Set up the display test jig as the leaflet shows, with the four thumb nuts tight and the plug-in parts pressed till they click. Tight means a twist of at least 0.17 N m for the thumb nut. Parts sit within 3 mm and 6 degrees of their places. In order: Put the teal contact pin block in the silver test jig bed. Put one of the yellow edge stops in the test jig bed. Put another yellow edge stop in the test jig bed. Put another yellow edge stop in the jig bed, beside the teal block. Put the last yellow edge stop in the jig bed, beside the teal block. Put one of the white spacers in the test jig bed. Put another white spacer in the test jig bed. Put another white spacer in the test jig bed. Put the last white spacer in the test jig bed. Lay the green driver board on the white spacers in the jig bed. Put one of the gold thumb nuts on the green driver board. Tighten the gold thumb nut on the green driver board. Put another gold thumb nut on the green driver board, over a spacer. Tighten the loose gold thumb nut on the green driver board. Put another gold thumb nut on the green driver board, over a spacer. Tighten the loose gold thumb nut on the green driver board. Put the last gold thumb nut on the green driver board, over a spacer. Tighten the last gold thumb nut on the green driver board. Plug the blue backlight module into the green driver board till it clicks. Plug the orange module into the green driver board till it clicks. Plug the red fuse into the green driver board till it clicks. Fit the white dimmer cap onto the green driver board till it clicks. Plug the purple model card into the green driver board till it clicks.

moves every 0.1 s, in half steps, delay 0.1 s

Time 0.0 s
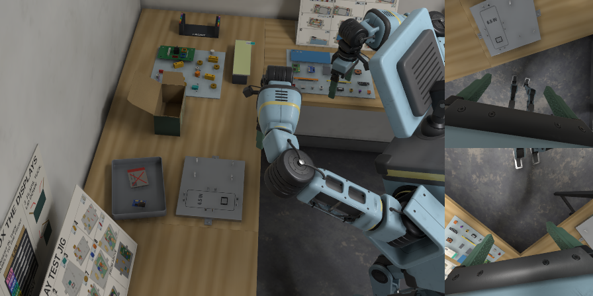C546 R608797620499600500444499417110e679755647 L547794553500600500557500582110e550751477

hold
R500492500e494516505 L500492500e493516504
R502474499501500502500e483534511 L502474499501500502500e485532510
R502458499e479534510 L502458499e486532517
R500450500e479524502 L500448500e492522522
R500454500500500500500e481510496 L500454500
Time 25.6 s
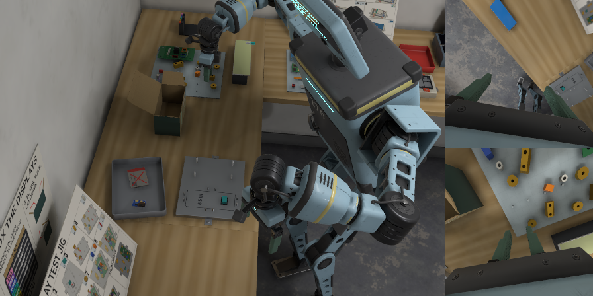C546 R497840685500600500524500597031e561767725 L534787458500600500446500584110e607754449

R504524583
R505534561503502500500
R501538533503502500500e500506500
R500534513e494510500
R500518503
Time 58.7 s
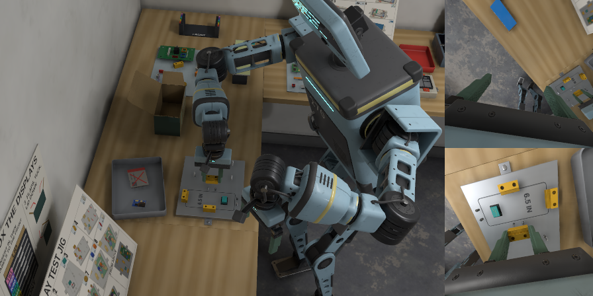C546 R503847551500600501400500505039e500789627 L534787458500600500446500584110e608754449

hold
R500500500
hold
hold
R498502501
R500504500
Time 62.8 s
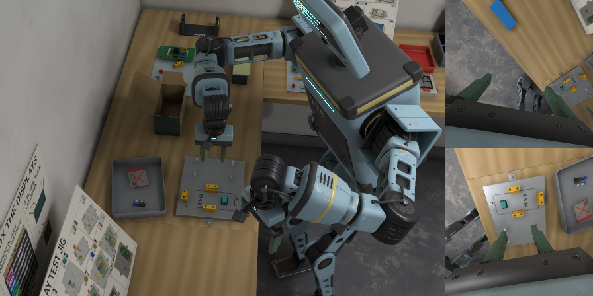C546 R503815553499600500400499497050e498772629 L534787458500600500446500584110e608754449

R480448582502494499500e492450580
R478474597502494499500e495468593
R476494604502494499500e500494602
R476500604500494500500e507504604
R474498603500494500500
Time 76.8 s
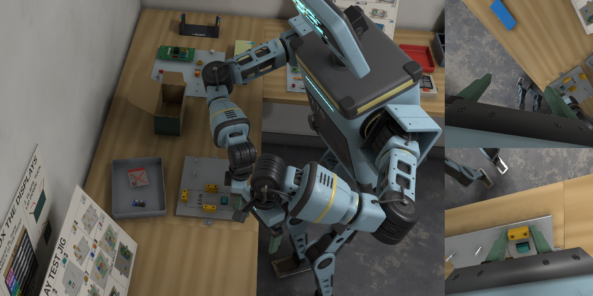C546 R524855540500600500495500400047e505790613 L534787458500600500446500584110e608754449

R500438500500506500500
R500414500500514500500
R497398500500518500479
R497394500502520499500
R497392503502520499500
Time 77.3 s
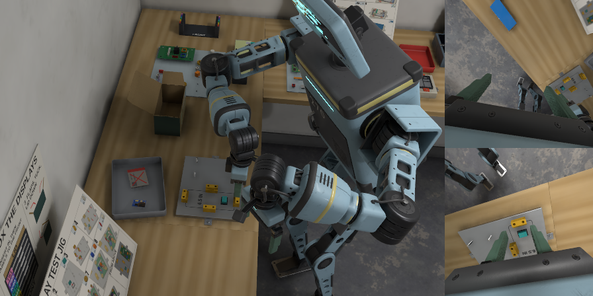C546 R524834540499600500485500401035e503778613 L534787458500600500446500584110e608754449

R496392508501520502500
R486404527501520502500
R473424554500520500500
R461450578502520499500
R452476592502520499500
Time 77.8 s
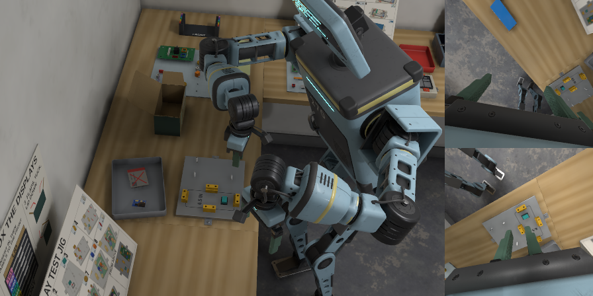C546 R520809548499600500467500406026e499767623 L534787458500600500446500584110e608754449

R452494598500520500500
R453500600500520500500
R450500599502520499500
R450500599502520499500
R450500599501520502500
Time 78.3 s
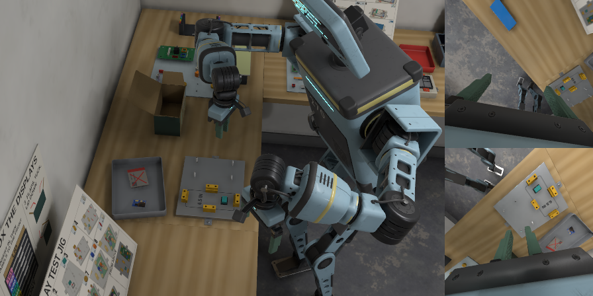C546 R508808571500600500451500413026e497768646 L534787458500600500446500584110e608754449

R452500598501520502500e518498602
R452500598500520500500e524496597
R452500598500520500500e529500590
R452502601502520499500e535502591
R450500599502520499500
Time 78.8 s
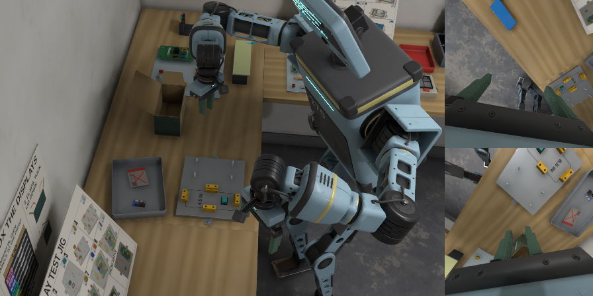C546 R494808601499600500435500424026e504769678 L534787458500600500446500584110e608754449

R450500599501520502500
R452500598501520502500
R452498598500520500500
R452500598500520500500
R450500599501520502500
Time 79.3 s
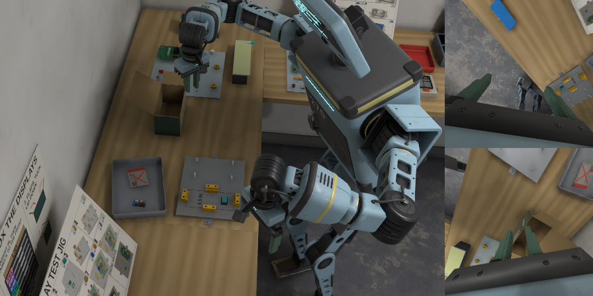C546 R481807627500600500422500438026e515769696 L534787458500600500446500584110e608754449

R450500599503520500500
R452500598500520500500
R452500598500520500500
R453500600501520502500
R452500598501520502500
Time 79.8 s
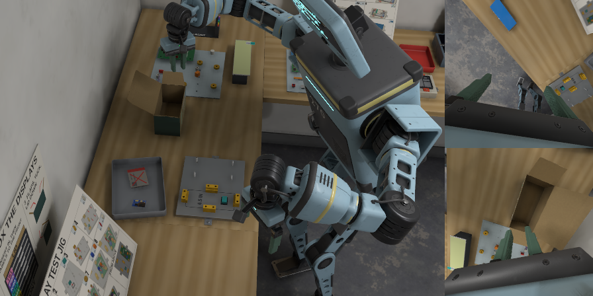C546 R468807654500600500411500454026e523770705 L534787458500600500446500584110e608754449

R450500599500520500500e513492512
R452500598500520500500
R452500598501520502500
R452500598501520502500
R454512594501520502500
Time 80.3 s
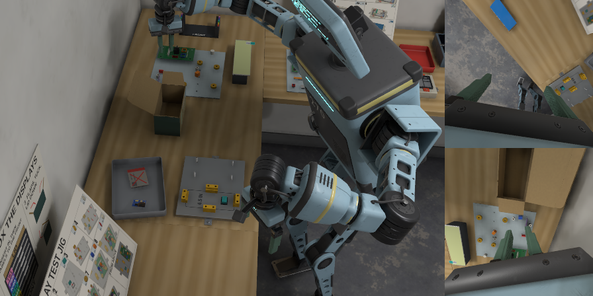C546 R455808681500600500404500471026e525769706 L534787458500600500446500584110e608754449

R454532588501520502500
R464560569500520500500
R480588541502520499500
R490606519503520500500
R497612505501520502500
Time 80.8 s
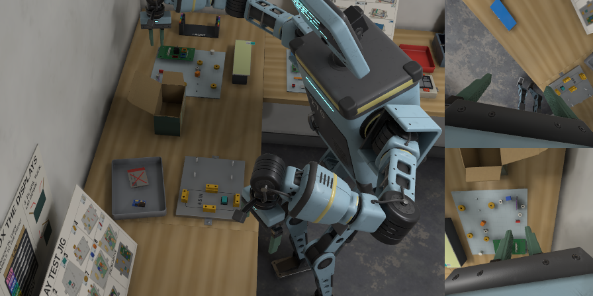C546 R446822699501600500401500490026e522773704 L534787458500600500446500584110e608754449

R500604500500518503500
R500594497500516503500
R500578497500512500500
R502560499500508500500e492512491
R500538500
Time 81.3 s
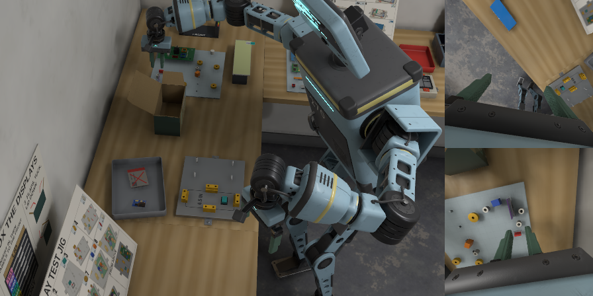C546 R445847699500600500400500504026e521779702 L534787458500600500446500584110e608754449

hold
hold
hold
hold
R501514502
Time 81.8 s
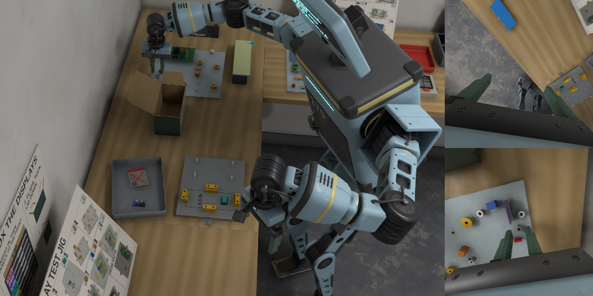C546 R445850699499600500400499505026e521780702 L534787458500600500446500584110e608754449

R501528502498500501500
R501534502
R500526503
R500514500
R500504500
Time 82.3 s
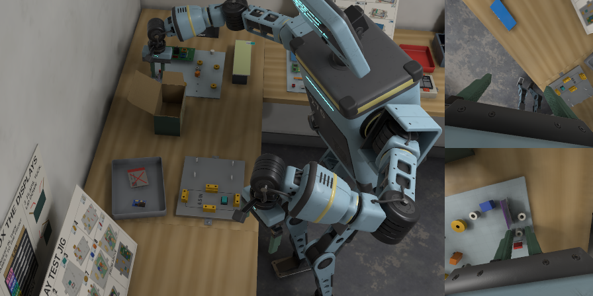C546 R446857699499600499400499505026e520782701 L534787458500600500446500584110e608754449

hold
R500500500500500500474
hold
hold
hold
hold
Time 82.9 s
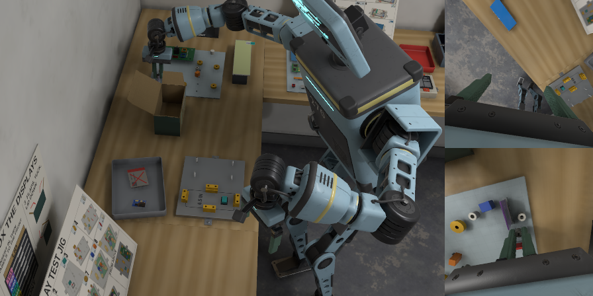C546 R446857699499600499400499505012e520782701 L534787458500600500446500584110e608754449

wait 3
R500476500
R500450500
R500426500
R498410501
R498398501
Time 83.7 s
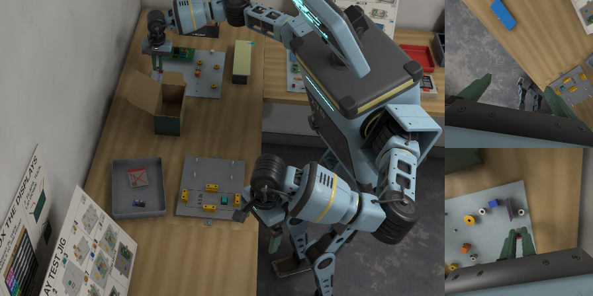C546 R445842699499600499400499505012e522777703 L534787458500600500446500584110e608754449

R500394500
R500394497
R501396492502500499500
R510406471
R519420448
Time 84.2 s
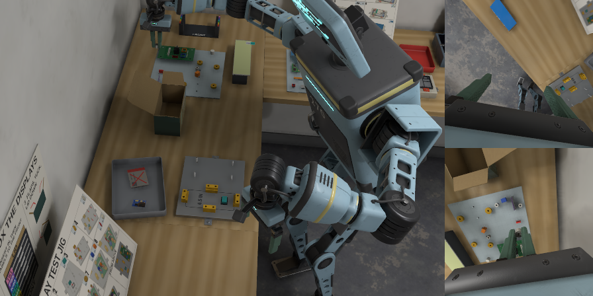C546 R446815696499600500400499505012e523770704 L534787458500600500446500584110e608754449

R528450424
R532476408
R536494399e501496502
R537500398e499496498
R537502398
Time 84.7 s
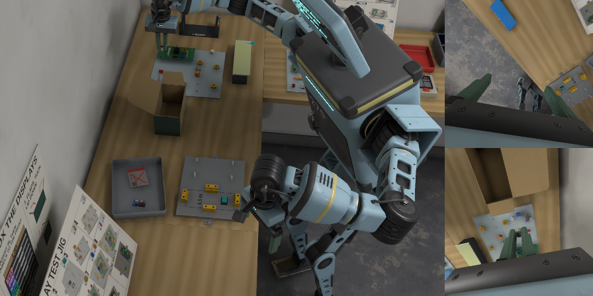C546 R455807673499600500400499505012e523769705 L534787458500600500446500584110e607754449

R537500398
R537502398
R537502398
R537502398
R537500398e469496466
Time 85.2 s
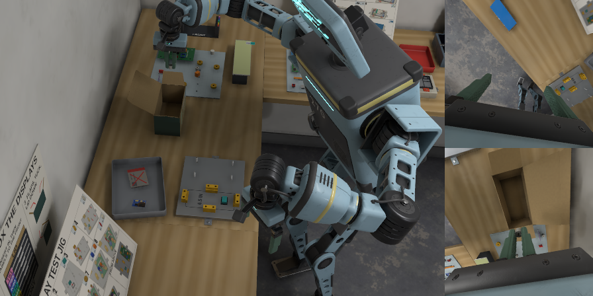C546 R465808646499600500400499505012e518770699 L534787458500600500446500584110e608754449

R537500398
R536500399
R537500401
R538500400
R538500400
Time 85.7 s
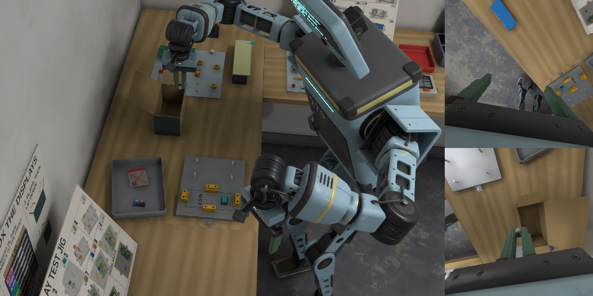C546 R476808619500600500400500505012e508769686 L534787458500600500446500584110e607754449

R536500399
R536500399
R537502401e471494422
R537516404e475498421
R532534410
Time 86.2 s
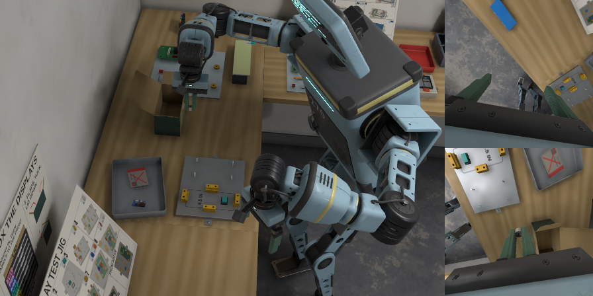C546 R485808592499600500400499505012e500769666 L534786458500600500446500584110e608754449

R525566434
R516586460
R507602484
R502602496
R500594500
